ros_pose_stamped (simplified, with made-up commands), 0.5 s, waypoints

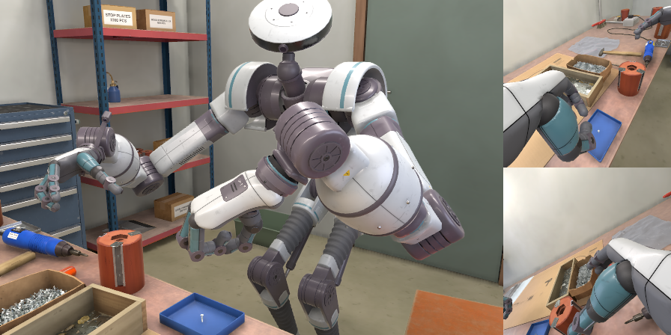R 831 -68 166, 16 90 -41, 99 -16 3, 112, tips 21 -8 154, 30 124 155, 6 124 154. L 829 319 135, -22 -30 -93, -84 54 2, 3, tips 24 -41 133, 27 -75 135, 9 -54 93. Camera 1308 784 442, -75 -62 -24, -64 77 0
right_pose: {position: {x: 0.8309, y: -0.0676, z: 0.1655}, orientation: {x: -0.633, y: -0.550, z: -0.422, w: 0.343}}
right_gripper: {position: 0.1116}
right_thumb: {thumb_x: 0.0212, thumb_y: -0.0079, thumb_z: 0.1536}
right_index: {index_x: 0.0299, index_y: 0.1245, index_z: 0.1550}
right_middle: {middle_x: 0.0058, middle_y: 0.1237, middle_z: 0.1545}
left_pose: {position: {x: 0.8285, y: 0.3188, z: 0.1347}, orientation: {x: 0.471, y: -0.862, z: 0.080, w: 0.170}}
left_gripper: {position: 0.0032}
left_thumb: {thumb_x: 0.0240, thumb_y: -0.0411, thumb_z: 0.1331}
left_index: {index_x: 0.0267, index_y: -0.0750, index_z: 0.1350}
left_middle: {middle_x: 0.0086, middle_y: -0.0545, middle_z: 0.0934}

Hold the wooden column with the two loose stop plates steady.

right_pose: {position: {x: 0.8416, y: -0.0477, z: 0.1060}, orientation: {x: -0.628, y: -0.594, z: -0.365, w: 0.346}}
right_gripper: {position: 0.1115}
right_thumb: {thumb_x: 0.0210, thumb_y: -0.0081, thumb_z: 0.1534}
right_index: {index_x: 0.0298, index_y: 0.1246, index_z: 0.1549}
left_pose: {position: {x: 0.8603, y: 0.2976, z: 0.0645}, orientation: {x: 0.314, y: -0.948, z: 0.044, w: 0.018}}
left_gripper: {position: 0.0031}
left_thumb: {thumb_x: 0.0240, thumb_y: -0.0406, thumb_z: 0.1331}
left_index: {index_x: 0.0266, index_y: -0.0749, index_z: 0.1353}
left_middle: {middle_x: 0.0086, middle_y: -0.0552, middle_z: 0.0929}
